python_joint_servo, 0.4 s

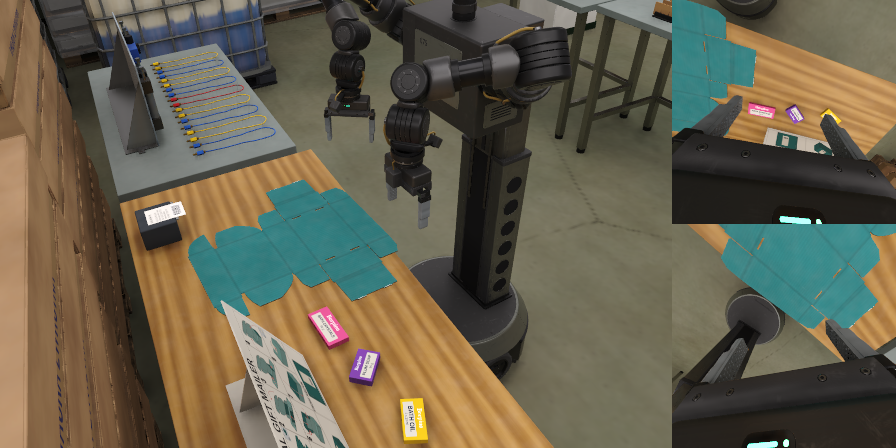R joints 130 2 -119 123 -46 19 -22, 394 -41 278, 2 2 -100, 77 -64 1, 110. L joints -42 136 43 105 -72 29 141, 493 399 341, 0 0 -100, 0 100 0, 110. Torso joints 780. Base. Camera 1062 1253 1117, -33 -71 -62, -88 47 -7
right.servo_j([2.274, 0.033, -2.084, 2.142, -0.802, 0.329, -0.386])
right.gripper.move(0.110)
left.servo_j([-0.726, 2.371, 0.748, 1.831, -1.262, 0.505, 2.466])
left.gripper.move(0.110)
torso.move(0.780)
base.move(0.000, 0.000, 0.000)

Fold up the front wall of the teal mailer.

right.servo_j([2.116, -0.028, -2.113, 2.117, -0.851, 0.168, 0.422])
left.servo_j([-0.726, 2.370, 0.747, 1.830, -1.262, 0.506, 2.464])
